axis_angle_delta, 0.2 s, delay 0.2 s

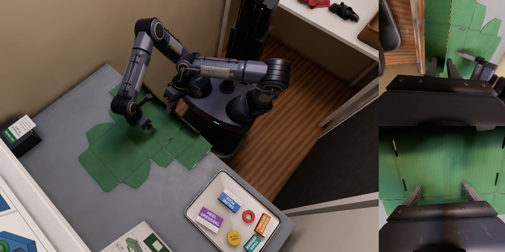R 455 -172 18, -24 4 -97, 16 99 0, 100. L 356 -95 73, 46 -7 -89, 88 -13 46, 25. Base. Camera 710 237 947, -34 -23 -91, -56 83 0

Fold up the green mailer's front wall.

right position: -0.4 0.0 -0.8; rotation: 0.07 0.82 0.56 0.9; gripper: 10.0
left position: 3.3 -0.4 -3.8; rotation: 0.44 -0.90 0.03 0.5; gripper: 2.4
base: 0.0 0.0 0.0
